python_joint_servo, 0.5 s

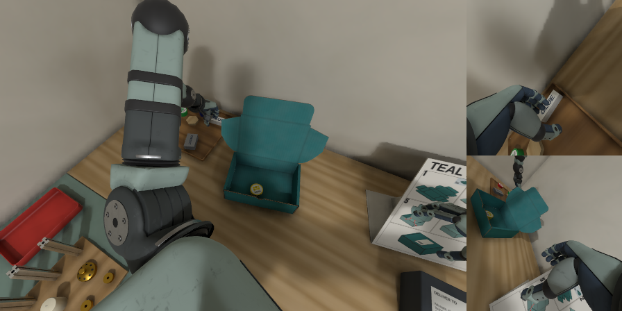R joints 140 60 41 121 21 -15 -79, 465 -146 243, 14 22 -96, 49 83 26, 66, tips 12 0 105, 18 79 106, 3 78 105, -11 79 103. L joints 135 34 -47 101 -35 7 -27, 424 541 91, 1 -2 -100, -96 -28 0, 40, tips 13 -14 105, 18 -66 105, 3 -66 105, -10 -67 102. Torso joints 725. Base. Head 48 54. Camera 103 54 648, 39 43 -82, 74 -67 0
right.servo_j([2.451, 1.044, 0.723, 2.119, 0.368, -0.268, -1.384])
right.gripper.move(0.066)
right.move_thumb(0.012, 0.000, 0.105)
right.move_index(0.018, 0.079, 0.106)
right.move_middle(0.003, 0.078, 0.105)
right.move_ring(-0.011, 0.079, 0.103)
left.servo_j([2.357, 0.592, -0.814, 1.757, -0.604, 0.115, -0.476])
left.gripper.move(0.040)
left.move_thumb(0.013, -0.014, 0.105)
left.move_index(0.018, -0.066, 0.105)
left.move_middle(0.003, -0.066, 0.105)
left.move_ring(-0.010, -0.067, 0.102)
torso.move(0.725)
base.move(0.000, 0.000, 0.000)
head.move(0.832, 0.951)

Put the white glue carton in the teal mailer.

right.servo_j([2.454, 1.048, 0.723, 2.123, 0.370, -0.267, -1.384])
right.move_thumb(0.013, 0.000, 0.105)
left.servo_j([2.234, 0.576, -0.654, 1.520, -0.389, 0.047, -0.157])
left.gripper.move(0.041)
left.move_thumb(0.013, -0.013, 0.105)
left.move_middle(0.003, -0.065, 0.105)
